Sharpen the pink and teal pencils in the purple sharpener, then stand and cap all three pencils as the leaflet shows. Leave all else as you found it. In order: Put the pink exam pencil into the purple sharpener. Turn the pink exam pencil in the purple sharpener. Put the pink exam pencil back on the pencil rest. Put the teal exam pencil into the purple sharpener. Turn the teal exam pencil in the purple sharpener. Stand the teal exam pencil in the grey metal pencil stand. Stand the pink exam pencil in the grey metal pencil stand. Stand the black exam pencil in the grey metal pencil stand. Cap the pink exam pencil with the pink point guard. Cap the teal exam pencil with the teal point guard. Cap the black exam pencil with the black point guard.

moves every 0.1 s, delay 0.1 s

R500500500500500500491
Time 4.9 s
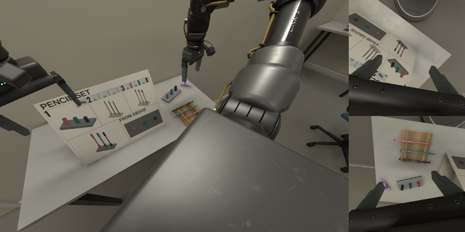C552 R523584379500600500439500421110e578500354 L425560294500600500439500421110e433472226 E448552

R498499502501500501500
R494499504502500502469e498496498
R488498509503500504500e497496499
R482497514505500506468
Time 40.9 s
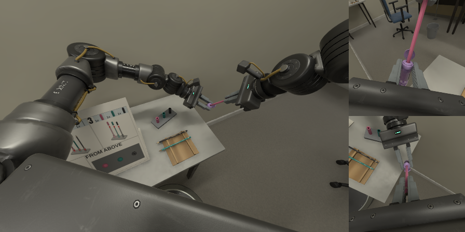C552 R554581333470582549549469581006e633524282 L547605347586546479461536415024e430549344 E514552

R499503501481553532500
R499502502481553532500
R499502502481553532500
R499503502481553531500
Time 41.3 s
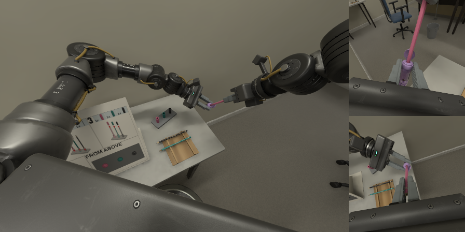C552 R554581333469582549594518528006e633524282 L547605347586546479461536415024e430549344 E514552

R499503502481553531500
R500503502481553532500
R500503502481553531500e500500501
R500503501481553531500
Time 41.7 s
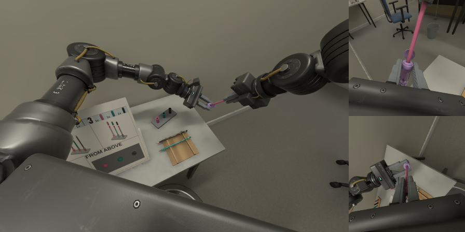C552 R554581333469581549571554455006e633525282 L547605347586546479461536415024e430549344 E514552

R499503501480553531500
R499503501480553532500
R500503502481553531500
R500503502481553531500
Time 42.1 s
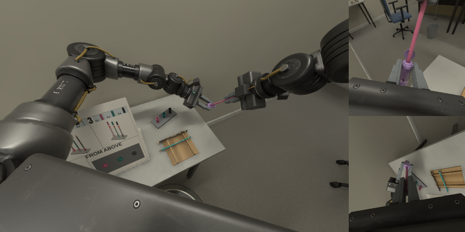C552 R554581333469582549497551414006e633525282 L547605347586546479461536415024e430549344 E514552

R499503501481553531500e498501503
R499503501481553532500
R499503501482549529500
R500503502485541525500
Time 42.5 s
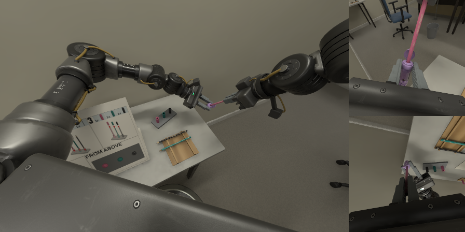C552 R554581333470582549426512434006e633526283 L547605347586546479461536415024e430549344 E514552

R500503502490528517500
R500503502495515509500
hold
hold
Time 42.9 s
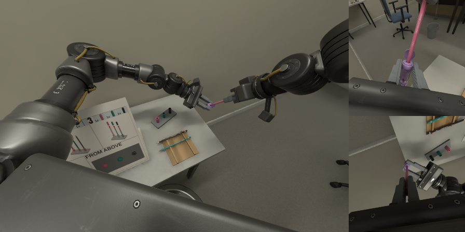C552 R554581333469582549408489462006e633527283 L547605347586546479461536415024e430549344 E514552

hold
R499503501500500500510
R499503501500500500509e499498500
hold
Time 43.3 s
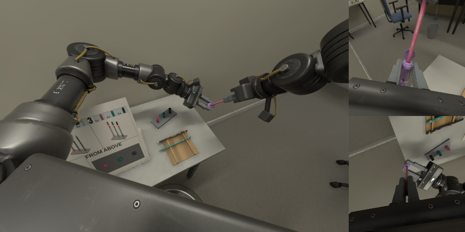C552 R554581333469582549408488462006e633527283 L547605347586546479461536415024e430549344 E514552

hold
hold
hold
R501497499502494496500
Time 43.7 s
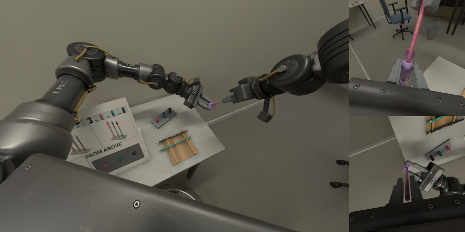C552 R554582334470582549408488462015e633526283 L548604346587545479461536415024e430549344 E514552

R502494497507483489500
R503493496512469481500
R502496497516457474500
R501499499518451470500
